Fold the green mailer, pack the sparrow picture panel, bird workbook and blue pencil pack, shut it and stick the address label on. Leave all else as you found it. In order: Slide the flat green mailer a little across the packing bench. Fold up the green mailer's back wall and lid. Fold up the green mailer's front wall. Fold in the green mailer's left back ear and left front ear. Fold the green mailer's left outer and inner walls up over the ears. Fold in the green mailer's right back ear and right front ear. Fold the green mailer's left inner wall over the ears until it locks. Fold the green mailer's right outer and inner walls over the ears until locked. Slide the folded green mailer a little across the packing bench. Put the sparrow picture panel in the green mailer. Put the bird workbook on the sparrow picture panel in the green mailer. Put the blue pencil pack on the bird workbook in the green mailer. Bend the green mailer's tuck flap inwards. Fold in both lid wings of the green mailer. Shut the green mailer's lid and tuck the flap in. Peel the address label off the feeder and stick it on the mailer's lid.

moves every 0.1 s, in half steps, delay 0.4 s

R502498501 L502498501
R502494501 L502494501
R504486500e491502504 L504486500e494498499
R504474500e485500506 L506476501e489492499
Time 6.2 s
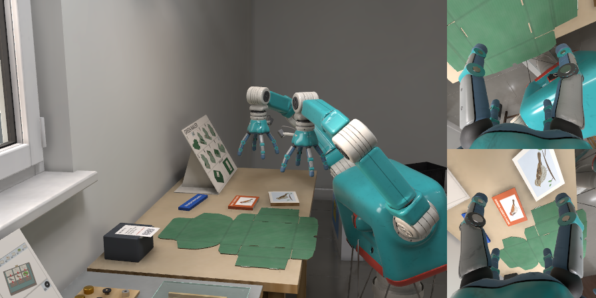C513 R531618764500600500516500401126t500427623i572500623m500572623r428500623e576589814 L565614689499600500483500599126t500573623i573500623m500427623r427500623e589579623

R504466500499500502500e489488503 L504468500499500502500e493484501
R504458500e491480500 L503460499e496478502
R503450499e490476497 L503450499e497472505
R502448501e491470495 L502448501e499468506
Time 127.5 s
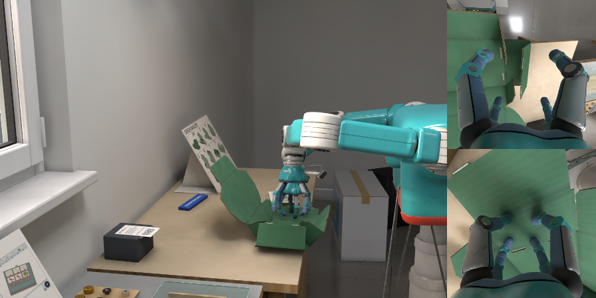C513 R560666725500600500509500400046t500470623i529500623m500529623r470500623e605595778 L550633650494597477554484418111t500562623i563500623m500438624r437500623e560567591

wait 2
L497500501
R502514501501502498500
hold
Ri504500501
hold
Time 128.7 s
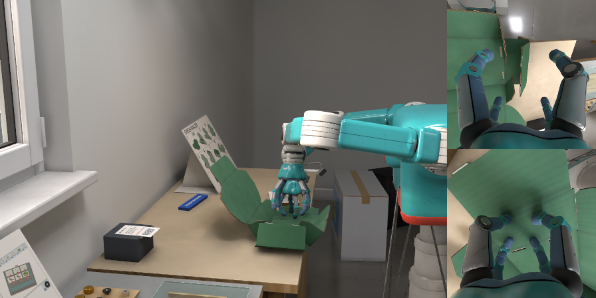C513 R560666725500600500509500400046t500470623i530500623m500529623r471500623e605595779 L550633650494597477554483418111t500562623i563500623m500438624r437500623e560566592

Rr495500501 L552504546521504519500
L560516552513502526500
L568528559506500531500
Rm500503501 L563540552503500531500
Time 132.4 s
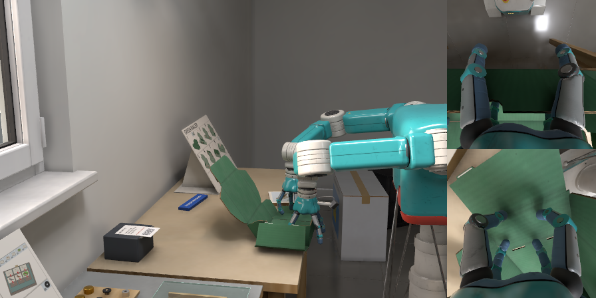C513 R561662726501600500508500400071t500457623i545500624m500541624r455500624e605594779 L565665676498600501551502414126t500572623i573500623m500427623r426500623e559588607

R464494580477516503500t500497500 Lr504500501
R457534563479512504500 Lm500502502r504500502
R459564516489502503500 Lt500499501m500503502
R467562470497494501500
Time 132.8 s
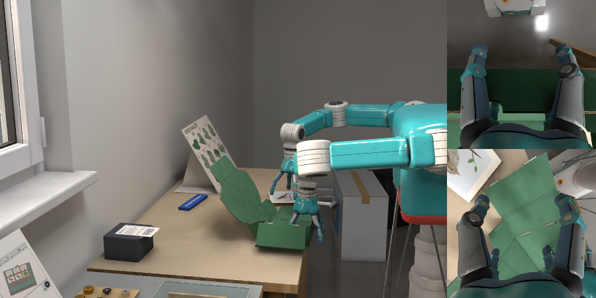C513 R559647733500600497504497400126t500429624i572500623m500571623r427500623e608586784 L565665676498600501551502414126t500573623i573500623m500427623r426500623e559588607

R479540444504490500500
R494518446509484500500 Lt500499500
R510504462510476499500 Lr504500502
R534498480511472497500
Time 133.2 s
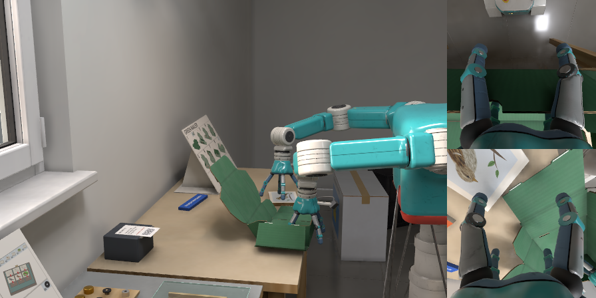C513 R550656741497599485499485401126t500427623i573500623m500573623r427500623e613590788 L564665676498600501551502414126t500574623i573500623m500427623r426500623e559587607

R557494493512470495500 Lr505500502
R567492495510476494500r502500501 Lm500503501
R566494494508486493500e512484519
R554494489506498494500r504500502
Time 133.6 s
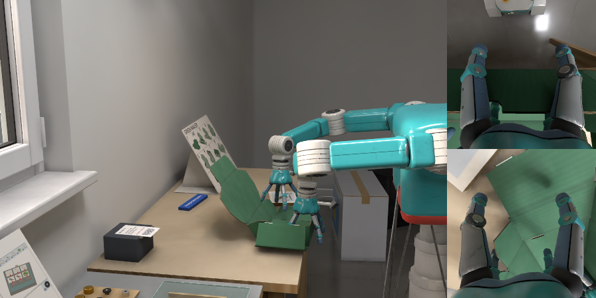C513 R550659732500600491513491401126t500427623i573500623m500573623r427500623e606593780 L564665676498600501551502414126t500573623i573500623m500427623r427500623e559587607

R541494484503506495500
R530496480502512497500r504500502 Lm500504501
R521498475501518498500 Lt500500499r505500501
R513500473502528501500r503500501
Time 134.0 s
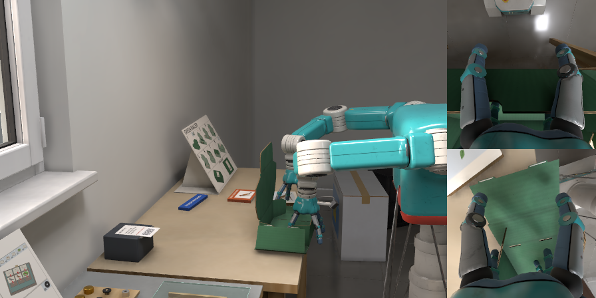C513 R564658730504600498527497404126t500427623i573500623m500573623r425500622e608590784 L564665676498600501551502414126t500573623i573500623m500427623r427500623e559587607

R505502471503538502500
R501502478502532501500r502500500 Lr505500502
R500500488499516502500
Rr500500499 Lt500500501
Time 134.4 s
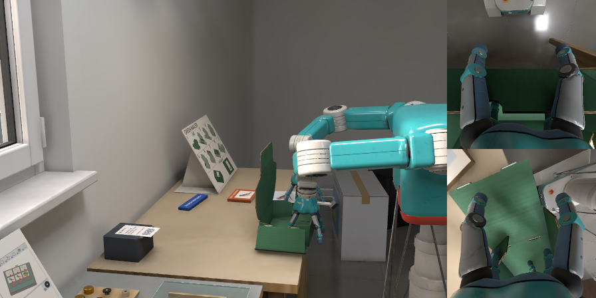C513 R570658725506600499515498401126t500427623i573500623m500573623r428500624e608590784 L564665676498600501551502414126t500572623i573500623m500427623r427500623e559588607

Rr499500500
hold
Rr498500500 Lm500505503
Lr506500503
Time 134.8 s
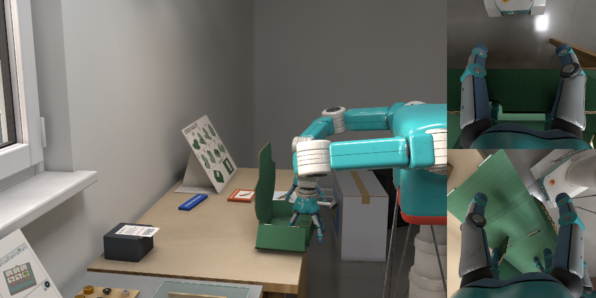C513 R570658722504600499496499400126t500427623i573500623m500573623r430500624e607591781 L564665676498600501551502414126t500573622i573500623m500427622r427500623e559588607

R499500502
Lt500499500m500505502
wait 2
R501500489502512501500
R504504481503526502500
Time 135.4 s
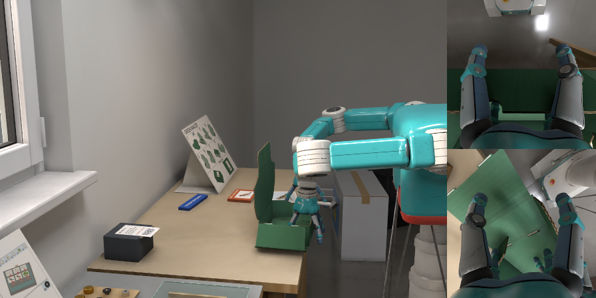C513 R570658722504600499496499400126t500427623i573500623m500573623r427500623e607591782 L564665676498600501551502414126t500573623i573500623m500427623r427500623e559588607

R504504477502534501500 Lr506500502
R502506476501536503500r501500500
R499508477501536503500
R498512478501534503500 Lt500501500
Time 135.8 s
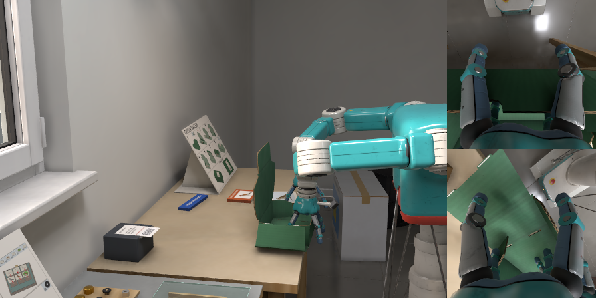C513 R570658721503600499492500400126t500427623i573500623m500573623r427500623e606592781 L564665676498600501551502414126t500572623i573500623m500427623r427500623e559587607

R496514482502528501500
R496516486500520500500
R498516495500510500500
R501516498 Lm500505501
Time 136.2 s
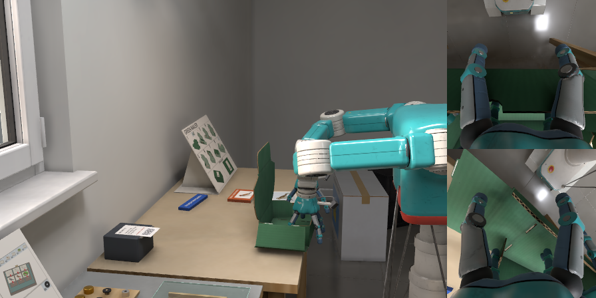C513 R570660716501600500466500406126t500427623i573500623m500573623r427500623e604594778 L564665676498600501551502414126t500572623i573500623m500427623r427500623e559587607

R501516498
R500514500
R499512502
R499512502 Lt500499500
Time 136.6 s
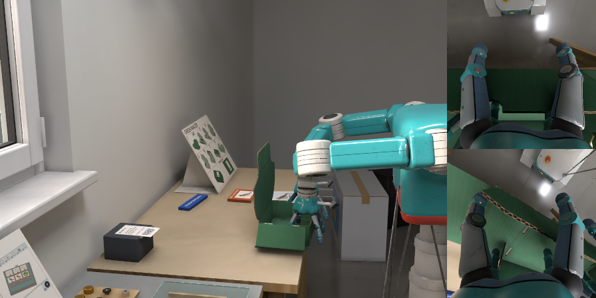C513 R570664713501600500451501413126t500427623i573500623m500573623r427500623e603597775 L564665676498600501551502414126t500573623i573500623m500427623r427500623e559587607

hold
Lm500506503r506500502
Rt500501500r501500501
hold
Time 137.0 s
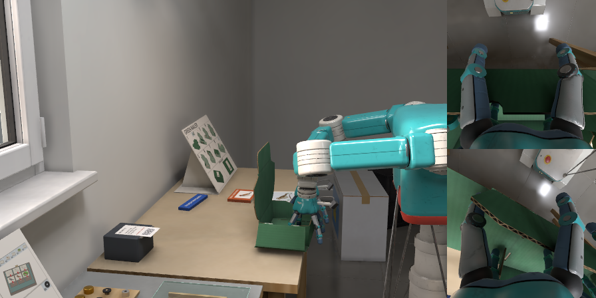C513 R570666713501600500452500413126t500427623i573500623m500573623r427500623e604599775 L564665676498600501551502414126t500573623i573500623m500427622r427500623e559588607

L502508497
Ri499500501 L505498496
Rm500500501r502500501 L506486494
R499508502t500502501 L506468494
L504448493m500501501r499500500
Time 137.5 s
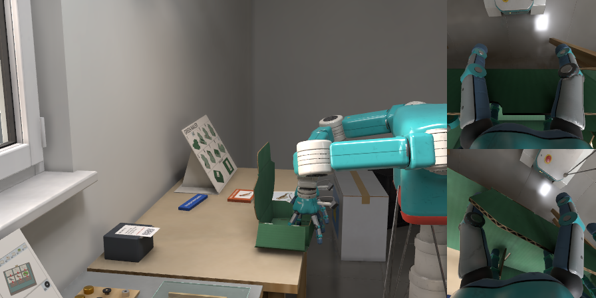C513 R570666713500600500452500412126t500427623i573500623m500573623r427500623e604599775 L564665676498600501551502414126t500572623i573500623m500427623r427500623e559588607

L501432494m500497499r496500499
L499424490m500496498
L488424481r497500499
L473432471m500498499e501454466
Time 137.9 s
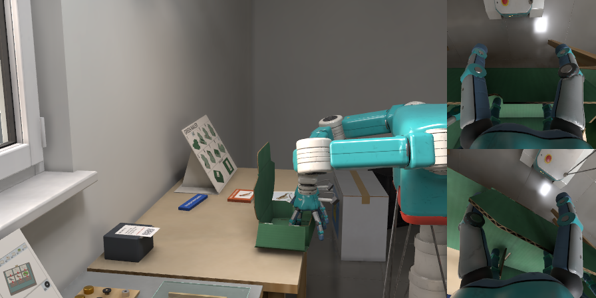C513 R570666713500600500452500413126t500427623i573500623m500573624r427500623e604599775 L565661675499600500550500414126t500572623i573500623m500432625r432500625e559586606

Rt500502501m500499499 L455452454
Rr502500500 L442472440
Ri499500500 L437484429
Rt500503501 L437490429
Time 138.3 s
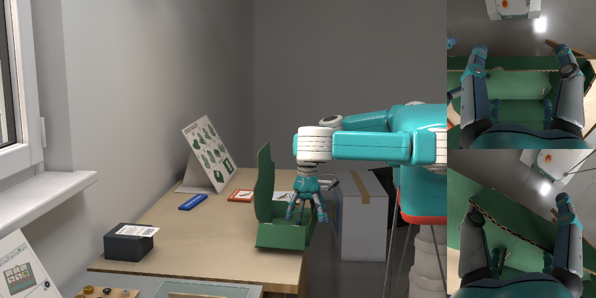C513 R570666713500600500452500413126t500427623i573500623m500573624r427500623e604599775 L564645671500600500551500414126t500572623i573500623m500429624r428500624e559577601

L448502438
L462512449
L482510471
Rm500499501 L494502490
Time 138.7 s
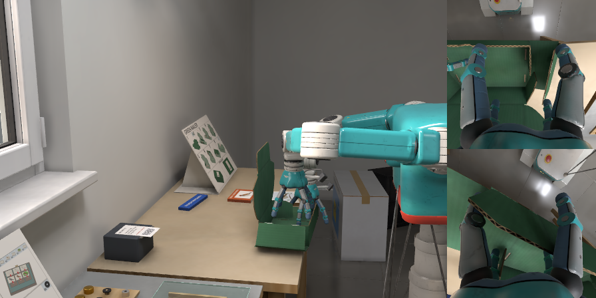C513 R570667713500600500452500413126t500427623i572500623m500573622r427500623e604598775 L551639658500600500550500414126t500572623i573500623m500428623r428500624e559572589

Rt500503501r502500501 L500498500
hold
Rm500499501
Rr502500502
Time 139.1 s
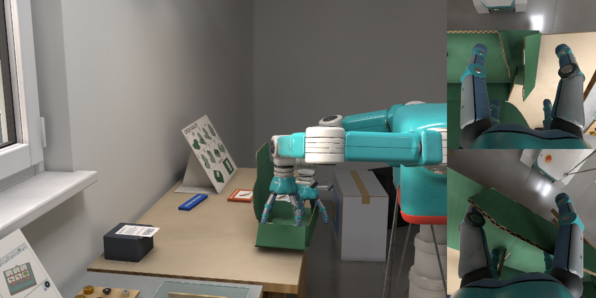C513 R570667713500600501452501413126t500427623i572500623m500573622r427500623e603598775 L544641649500600500550500414126t500572623i573500623m500428623r428500624e561573580

Rt500504501 L498496487499500493500
L494492467496500482500
L490494453493500475500
Rt500503502m500498501 L491502456493500475500
Ri501500500 L493516468495500481500
L495530484497500489500e497516505
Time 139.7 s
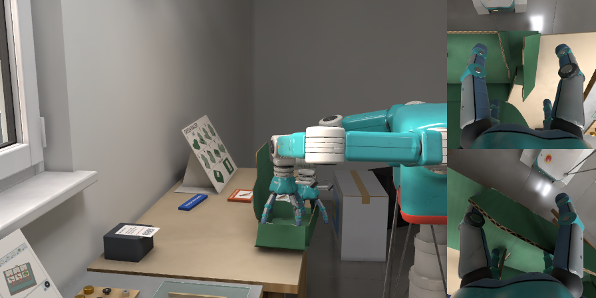C513 R570666713500600500452500413126t500427623i572500623m500573623r427500623e603598775 L544640648502600499550499414126t500572623i573500623m500428623r428500624e561573579

Rr502500500 L499536497498500495500e496514511
Ri499500500 L502534504
Rt500503501 L506524513
L509512526
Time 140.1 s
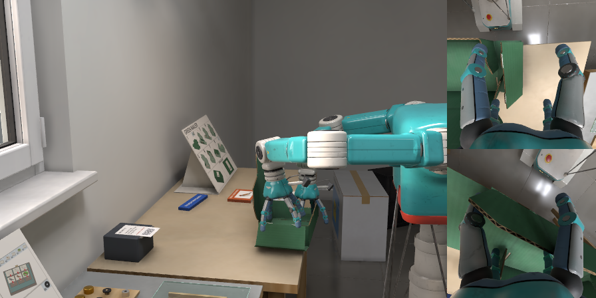C513 R570666713500600501452500413126t500427623i573500623m500573623r427500624e604598775 L542641639519598495549486414126t500572623i573500623m500428623r428500624e561575576

Ri499500500 L512506536501500503500
L512506539502500508500
Rt500503501 L513518533504500514500m500499500
L511536520504500521500
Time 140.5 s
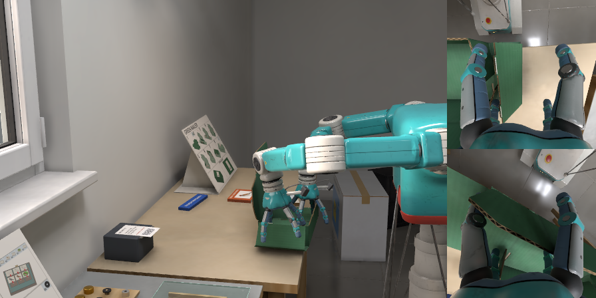C513 R570666713500600501452501412126t500427623i573500623m500573623r427500623e603598775 L543649640521598494549484414126t500572623i573500623m500428623r428500624e561579579

L510546510505500524500
L507546504506500522500m500499499
Ri500500501 L503534502504500514500
Rm500498500 L502510505m500498499
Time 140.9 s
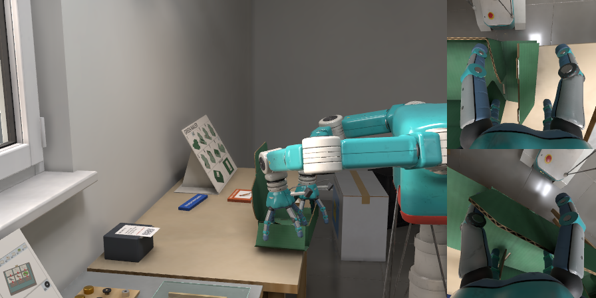C513 R570666713500600501452501412126t500427623i572500623m500573623r427500623e603598775 L545651647516599496550488414126t500572623i573500623m500428624r428500624e560580583

L501494510499500502500
Rt500503501 L502486513495500502500m500497499
L506482515492500502500
Ri498500501 L505480519492500502500
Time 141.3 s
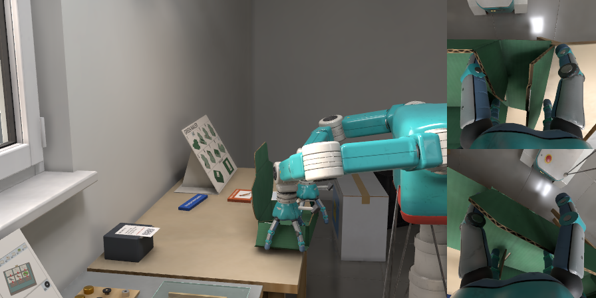C513 R570666713500600501452501412126t500427623i573500623m500573623r427500623e603598775 L546661649501600499551499414126t500572623i573500623m500429624r428500624e560584582

L506480522492500502500t500499501m500498499r501500500
Ri497500500 L507480525492500502500t500498501
Ri497500500m500498501 L507482529e496486535
Ri498500500 L507484532498500499500r503500501
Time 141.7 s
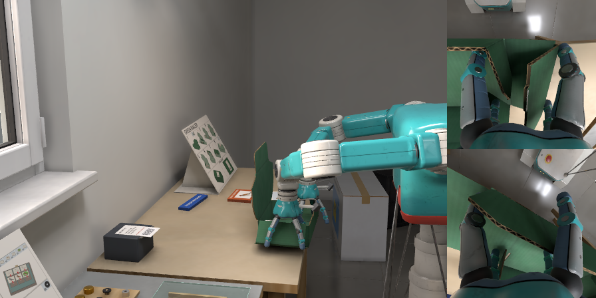C513 R570666713500600501452501412126t500427623i574500623m500573623r427500623e603598775 L547659651499600496551497414126t500574622i573500623m500427623r426500623e559583585

L507486532504500498500t500495502m500498499
Rt500504501r503500502 L507486532511500497500r505500502
Ri501500500m500498502 L508488527515500497500t500494503r505500502
L507490525518500496500m500500499r505500502
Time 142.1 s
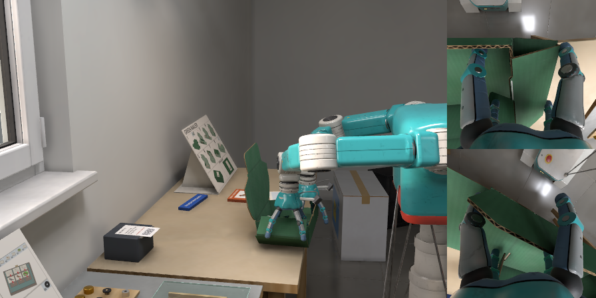C513 R570667713500600501452501412126t500427623i571500623m500573623r427500623e603599775 L548655655497599489551492414126t500576622i573500623m500427623r425500622e559580592

Ri501500500 L506492522519500495500t500495502m500501501
L505492516519500495500
L502492513516500495500m500501501
Rr503500501 L501494510513500498500
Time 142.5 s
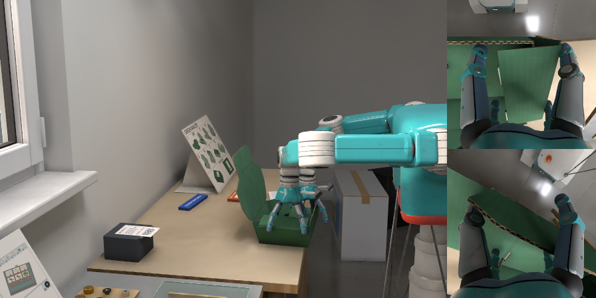C513 R570667713500600501452501412126t500427623i571500623m500573623r427500623e603599775 L549652661499600495551496414126t500574623i573500623m500426622r426500622e558579594

Rm500498500 L502496505508500498500t500498501
Lt500499500r501500501
hold
Ri499500501 Lt500500499r500500501
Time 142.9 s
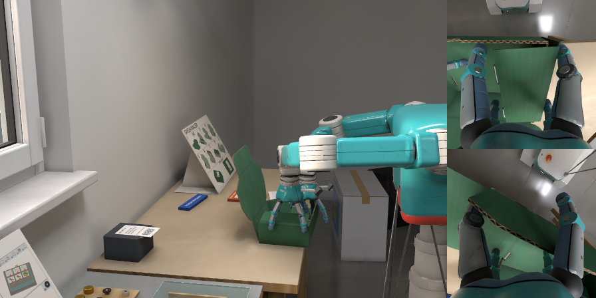C513 R570666713500600500452500412126t500427623i573500623m500573624r427500624e604599775 L550650665502600508551505414126t500571624i573500623m500426623r429500623e559580591

Rt500503502r503500501
Rr503500500 L499500497497500501500t500501500r500500499
L498502487492500502500r501500500
L495504476489500503500
Rr502500501 L493506468486500504500r500500499
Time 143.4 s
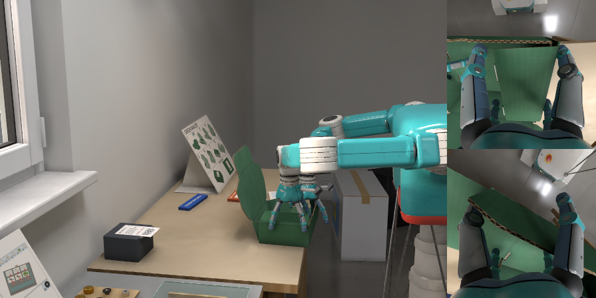C513 R570666713500600501452500412126t500427623i573500623m500573623r427500623e603599775 L551650665503599511551508414126t500571624i573500623m500427623r428500624e559581589

L491504463489500503500t500501500
L491500463492500502500r499500500
Ri499500500 L493482471
L498452487r499500500e503466486
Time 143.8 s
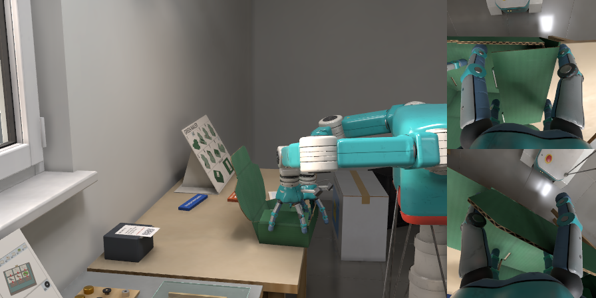C513 R570666713500600501452501412126t500427623i573500623m500573623r428500623e603599775 L550651662502600506551504414126t500572623i573500623m500427623r428500624e559580589

Re500498500 L497434494
Rt500504501 L494436490
L482446467
Rm500498501 L461454434
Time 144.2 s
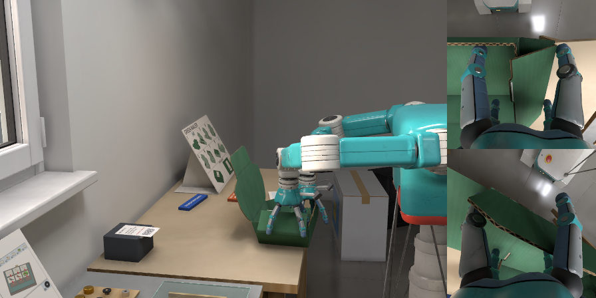C513 R570666713500600501452501412126t500427623i573500624m500573623r427500623e603599775 L548650655500600500551500414126t500573623i573500623m500427623r427500623e559579585

L442458419
L433462428
Ri501500500r502500502 L427464442
L415468452
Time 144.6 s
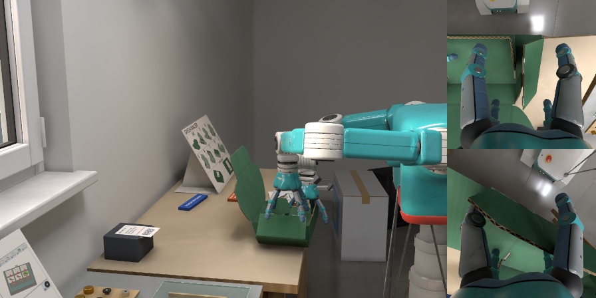C513 R570666713500600501452501412126t500427623i572500623m500573623r427500623e603598775 L546637651500600500551500414126t500573623i573500623m500427623r427500623e561571581

L430476465
Rr503500501 L468488484
Rt500503501i499500500
hold
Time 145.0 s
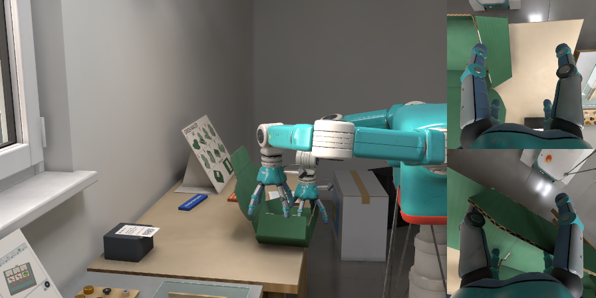C513 R570666713500600501452501412126t500427623i572500623m500573623r427500623e603598775 L532629636500600500550500414126t500573623i573500623m500427623r427500623e564568571

Ri499500500
Ri499500500 L496500502
L468498507
Rr503500500 L438498516e485502551
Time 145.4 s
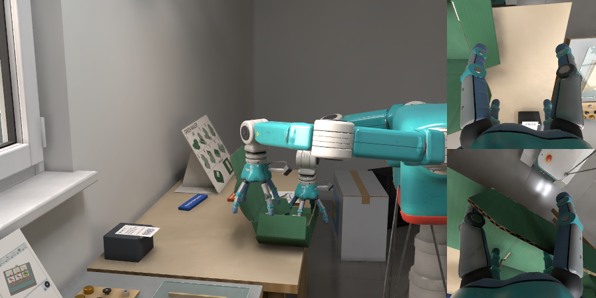C513 R570666713500600501452501412126t500428623i573500623m500573623r427500624e603598775 L522626631500600500550500414126t500573623i573500623m500427623r427500623e564568572

L446498527e482502561
L472496537e488504549
L487498543e490506545
L495500545
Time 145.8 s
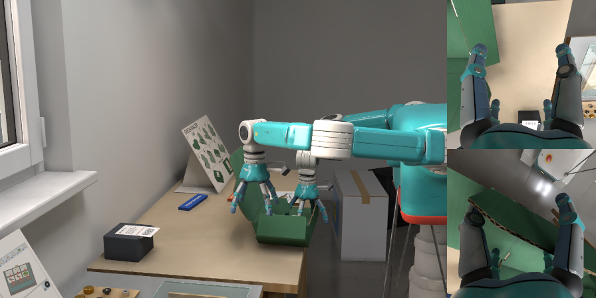C513 R570666713500600501452501412126t500427623i572500623m500573623r427500623e603598775 L519626632500600500551500414126t500573623i573500623m500427623r427500623e563568574

L510498531
L528496511
Rr502500501 L537492496
Rr502500502 L543490492
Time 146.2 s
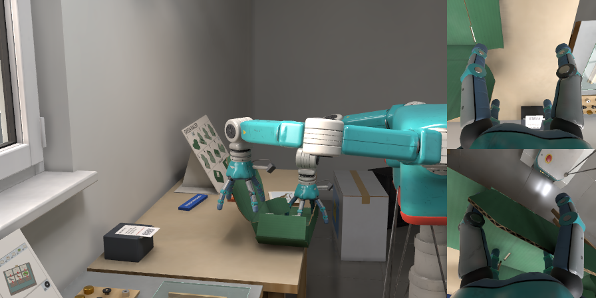C513 R570666713500600501452501412126t500427623i572500623m500573623r428500623e603598775 L512626639500600500551500414126t500573623i573500623m500427623r427500623e560569586

L544490491
L544490488
Ri500500501 L540490490
L534492492
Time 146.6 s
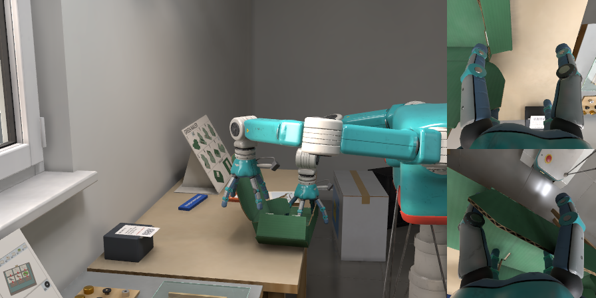C513 R570667713500600501452501412126t500427623i572500623m500573623r428500622e603598775 L516625643500600500551500414126t500573623i573500623m500427623r427500623e560568585

Rm500497502 L529496493
L524498495
L515498497
Ri499500500m500497501 L508498498m500501500
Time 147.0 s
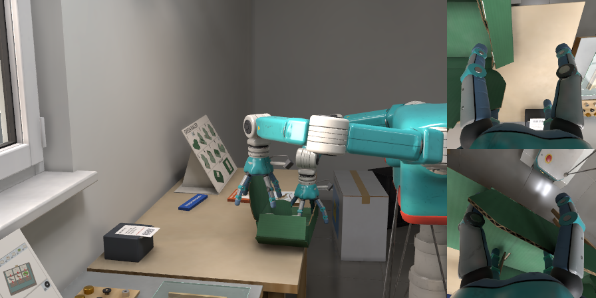C513 R570666713500600501452501412126t500427623i573500623m500573623r427500623e603598775 L526623640500600500551500414126t500573623i573500623m500427623r427500623e562566578

Rt500504502 L505498498
L503498499
hold
hold
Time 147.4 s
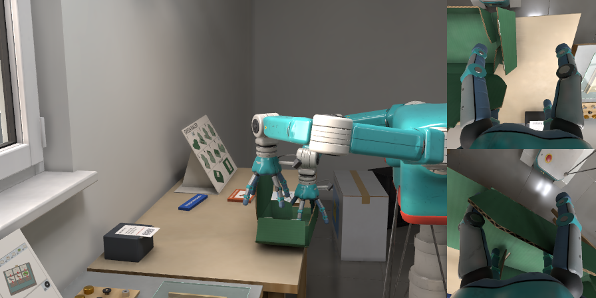C513 R570666713500600500452500412126t500427623i573500623m500573624r427500624e603598775 L531623639500600500551500414126t500573623i573500623m500427623r427500623e563566574

L493498501
Rm500498500r502500500 L484500500
L478500499
L472500496e498500508
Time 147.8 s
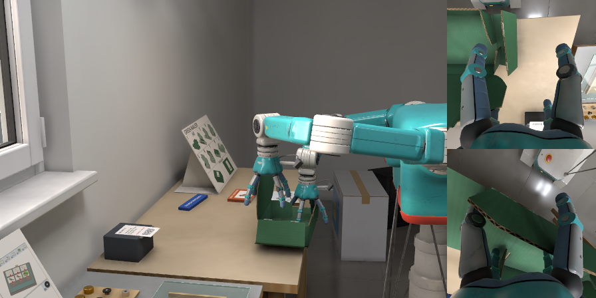C513 R570666713500600501452500412126t500427623i573500623m500573623r427500624e603598775 L531623639500600500551500414126t500573623i573500623m500428623r427500623e563565574

L468502491e497500510
Rt500503501 L467502486
Rm500497501 L471502474
L483500465
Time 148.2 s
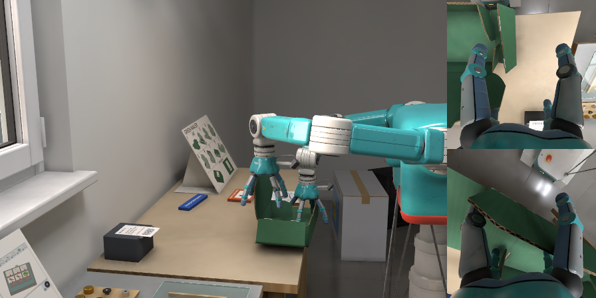C513 R570666713500600501452501412126t500427623i573500623m500573623r427500623e603598775 L528623639500600500551500414126t500573623i573500623m500428623r427500623e563566575

L527502465
L571508476
Ri499500499m500497502r503500501 L588510499
L586508523e508492486
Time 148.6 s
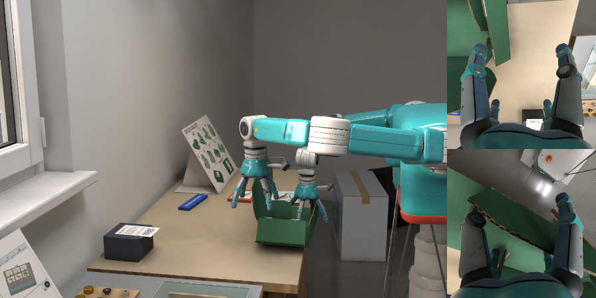C513 R570667713500600501452501412126t500427623i573500623m500573623r427500623e603597775 L521624636500600500551500414126t500573623i573500623m500428623r427500623e562567576

L579508552e495490518
Rr502500502 L576508573e484498541
L570508588e477500565
Ri501500501 L563510596
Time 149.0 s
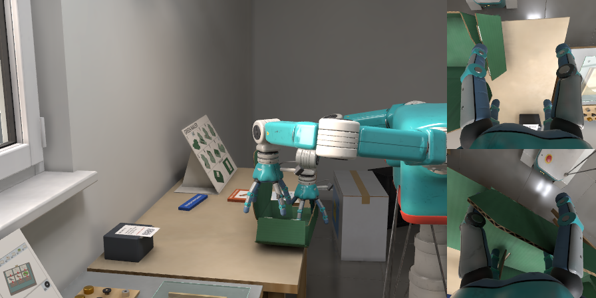C513 R570667713500600501452501412126t500427623i572500623m500573623r427500623e603598775 L533626631500600500551500414126t500573623i573500623m500428623r427500623e566566566

Rr503500501 L552516594
L540522587
L531534580
Rt500503501i498500501 L522548570
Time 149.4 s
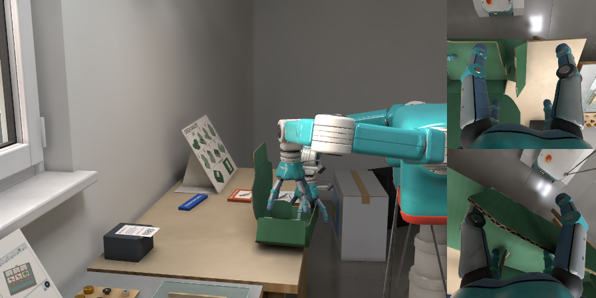C513 R570666713500600501452501412126t500427623i572500622m500573623r427500623e603598775 L550628645500600500551500414126t500573623i573500623m500428623r427500623e563565575

L513566546
L507574520e497540526
L504572505e498536515
L502566501
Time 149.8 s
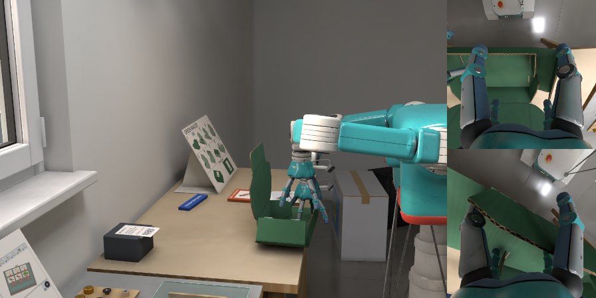C513 R570666713500600501452500412126t500427623i574500623m500573623r427500623e603598775 L560634665500600500551500414126t500573623i573500623m500428623r427500623e559569593

L500558500
L500548500
L504540498
L504532498
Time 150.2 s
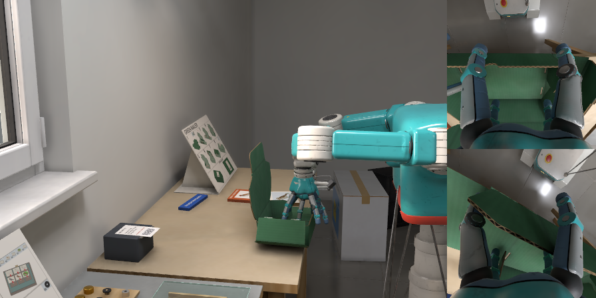C513 R570666713500600501452500412126t500427623i573500623m500573623r427500623e603598775 L562649671500600500551500414126t500573623i573500623m500428623r427500623e558577601

L503526499
L503520499
L503512499
Ri499500500m500498501 L501512498
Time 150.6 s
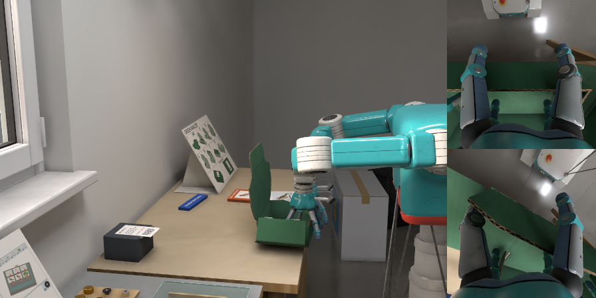C513 R570666713500600501452500412126t500427623i573500623m500573623r427500623e603598775 L562661671500600500551500414126t500573623i573500623m500428623r427500623e559585602

Lm500500501
Ri499500500
Rt500502501 Lt500499499i500500499r502500501
Lm500501500
